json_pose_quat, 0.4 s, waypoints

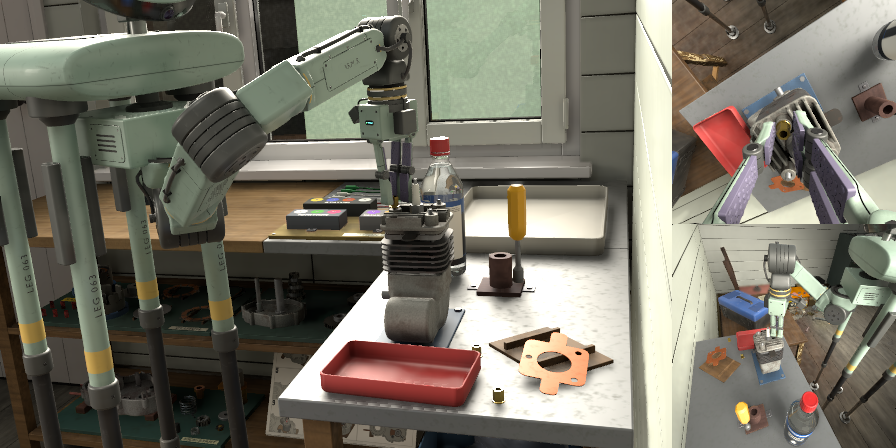R 509 203 235, 0 0 -100, 14 99 0, 19. Base. Camera 1313 -813 536, -65 71 -26, 75 66 -8
{"arm": {"position": [0.509, 0.203, 0.235], "rotation": [0.002, 0.070, 0.998, 0.000], "gripper": 0.019}, "base": [0.000, 0.000, 0.000]}

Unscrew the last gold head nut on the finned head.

{"arm": {"position": [0.510, 0.203, 0.235], "rotation": [-0.002, 0.324, 0.946, 0.002]}}
